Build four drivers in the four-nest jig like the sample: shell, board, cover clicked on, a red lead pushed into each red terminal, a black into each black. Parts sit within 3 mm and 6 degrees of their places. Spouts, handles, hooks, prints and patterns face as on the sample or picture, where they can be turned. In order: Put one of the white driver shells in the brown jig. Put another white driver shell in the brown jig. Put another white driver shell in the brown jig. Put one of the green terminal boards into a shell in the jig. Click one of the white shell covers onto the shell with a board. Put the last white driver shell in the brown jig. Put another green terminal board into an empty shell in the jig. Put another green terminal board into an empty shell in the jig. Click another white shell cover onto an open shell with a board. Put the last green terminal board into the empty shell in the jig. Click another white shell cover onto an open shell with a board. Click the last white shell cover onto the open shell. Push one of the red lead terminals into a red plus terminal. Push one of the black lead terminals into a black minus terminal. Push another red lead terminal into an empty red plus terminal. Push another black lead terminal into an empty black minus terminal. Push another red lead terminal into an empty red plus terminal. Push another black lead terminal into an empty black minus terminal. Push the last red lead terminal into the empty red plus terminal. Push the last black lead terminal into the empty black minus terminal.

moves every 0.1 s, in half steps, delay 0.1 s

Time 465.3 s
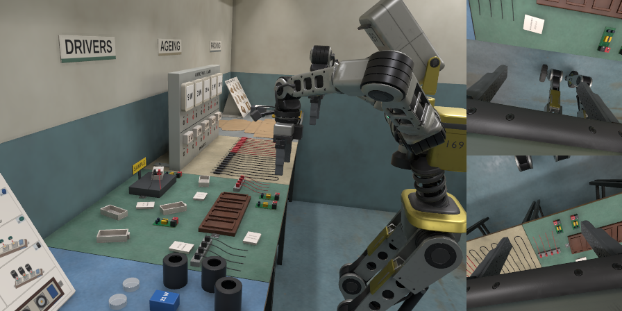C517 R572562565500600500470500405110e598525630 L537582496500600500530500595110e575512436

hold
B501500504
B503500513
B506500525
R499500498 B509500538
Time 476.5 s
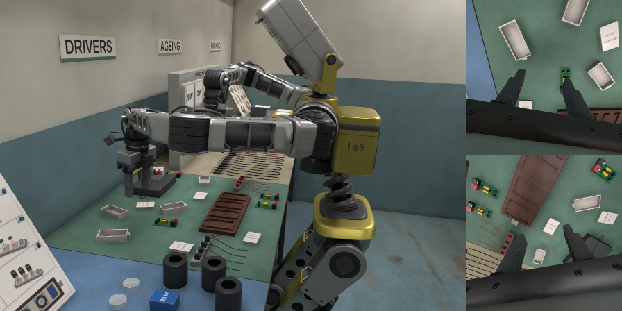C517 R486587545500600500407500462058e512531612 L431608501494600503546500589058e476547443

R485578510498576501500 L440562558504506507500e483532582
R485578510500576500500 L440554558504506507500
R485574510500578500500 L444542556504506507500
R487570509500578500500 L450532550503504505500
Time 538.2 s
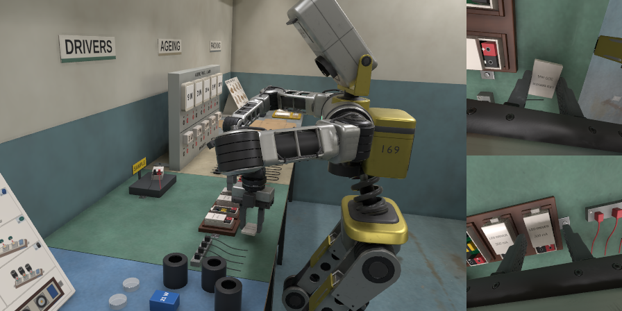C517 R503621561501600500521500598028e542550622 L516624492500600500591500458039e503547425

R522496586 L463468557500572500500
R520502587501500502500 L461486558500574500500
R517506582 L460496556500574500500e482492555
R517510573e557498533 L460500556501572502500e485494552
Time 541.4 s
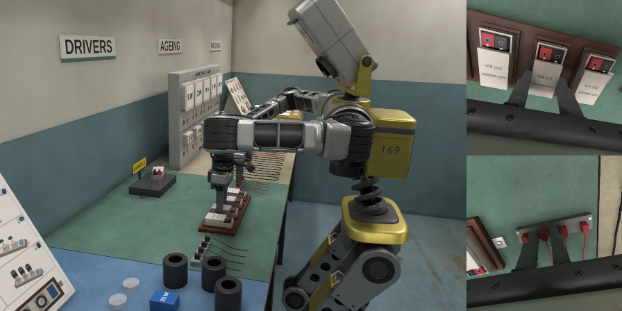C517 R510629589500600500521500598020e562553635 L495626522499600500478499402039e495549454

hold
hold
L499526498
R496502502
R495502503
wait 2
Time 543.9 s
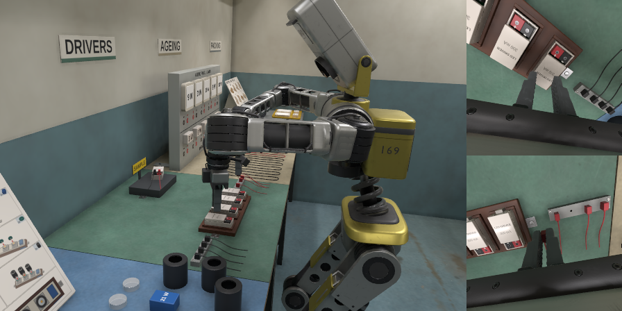C517 R508615570500600500521500598008e548547626 L490618500499600500532500405025e502544428

R492496402 L478500392500424500500e551500409
R493502404 L478506392500424500500e555508413
R491504405 L477510390499424498500e556508424
R493510404 L479518395499428498500
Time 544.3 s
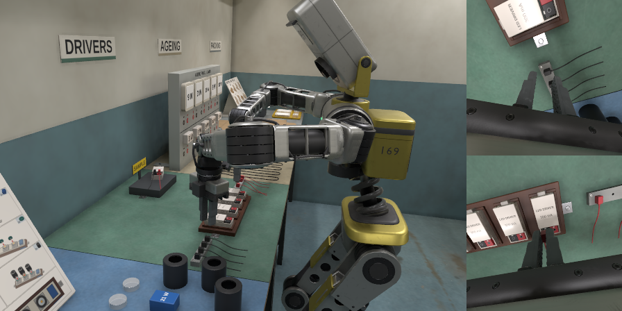C517 R507614549500600500521500598008e533547612 L485618476499600500579501438025e513544410

R493512404 L480520409500436500500
R492514411 L487518434500454500500
R494516421 L491514459500472500500
R495516444 L495506482498486501500
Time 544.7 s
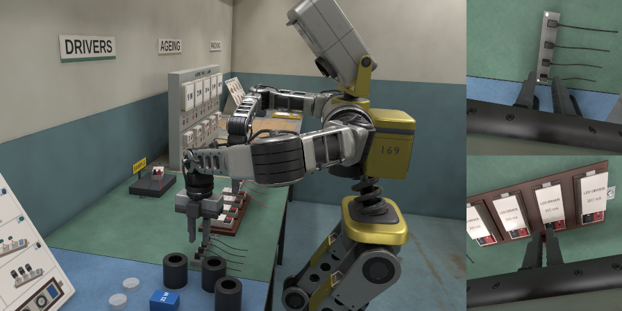C517 R505617529500600500521500598008e524550596 L482622459500600501597500475025e522547401

R496512463 L499502494
hold
R500502496
hold
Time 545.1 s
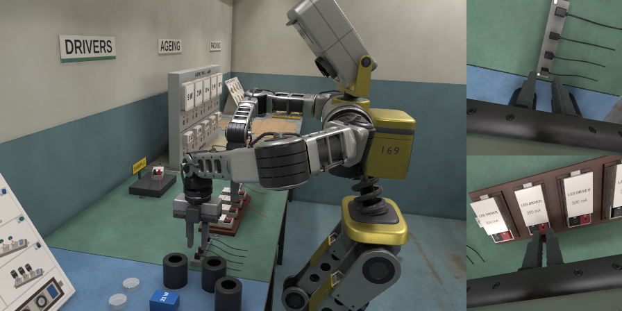C517 R505619522500600500521500598008e522551591 L481623457500600500598500479025e522547401

hold
hold
hold
R502500499
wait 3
R500506500 L500506500
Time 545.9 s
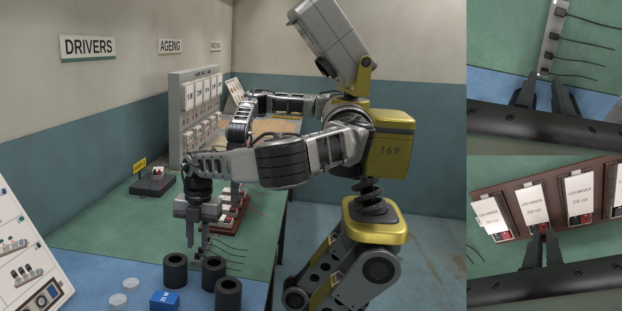C517 R505619522500600500521500598008e522551591 L481623457500600500598500479025e522547401

R500512500 L501514502
R500514500 L500522500
R498510501 L500524500
R498510501 L500518500
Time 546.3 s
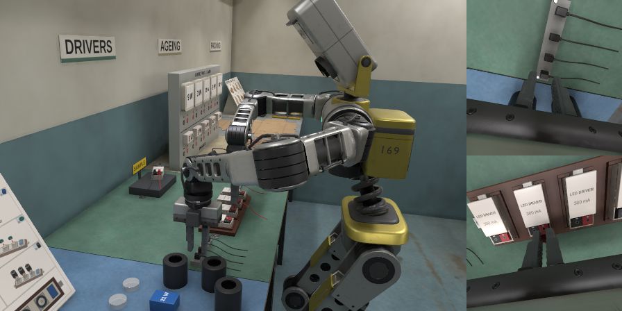C517 R505621522500600500521500598008e522552591 L481627457500600500598500479025e521548402

R500512500 L500512500
R502516499
R500520500
R500524500
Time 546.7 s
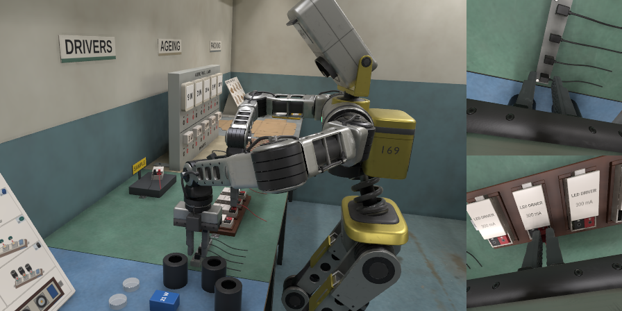C517 R505623522500600500521500598008e522553591 L482628457500600500598500479025e521549402

R501528502
R501522502
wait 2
R501520502
hold
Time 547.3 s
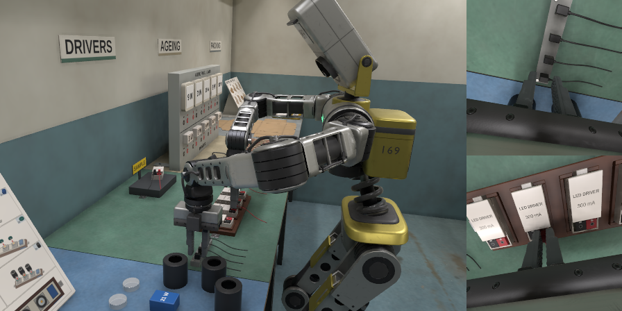C517 R505624522499600499521501598008e522554591 L482628457500600500598500479025e521549402

hold
L496500500
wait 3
R503512501 L500502500499500498475
R503504501
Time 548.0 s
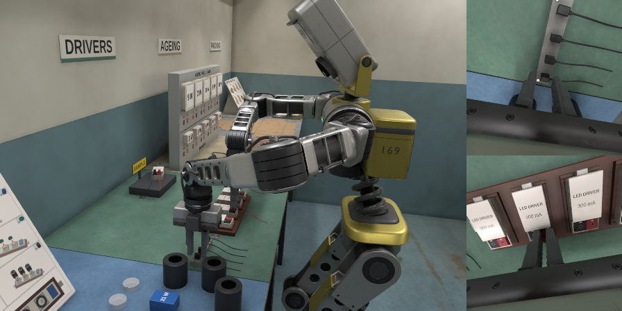C517 R505624522499600500521501598008e522554591 L481628457500600500598500479016e520549402

R503502501
R503502501502500499512
hold
hold
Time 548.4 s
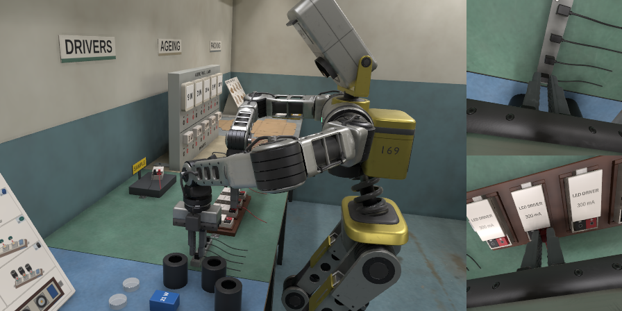C517 R505624522500600500521500598020e522554590 L481628457500600499598500479013e520549402

hold
R500496500 L500498500
R500486500 L500488500
R501476502 L499474503
R501474515 L504460511
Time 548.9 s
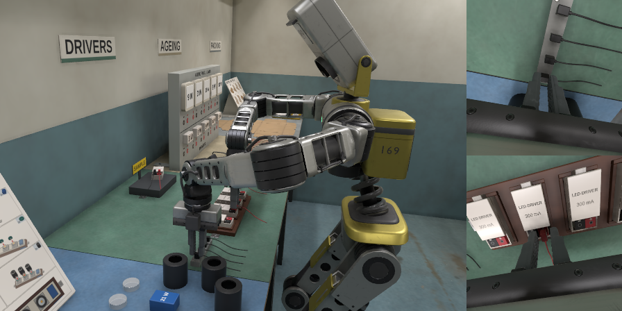C517 R505622522500600500521500598020e522552591 L481626457500600499598500479013e521548402

R502476533 L510452527e496478505
R504478562 L521450555e479474520
R505482588 L529454575500500500500e469476531
R505486602 L533468587
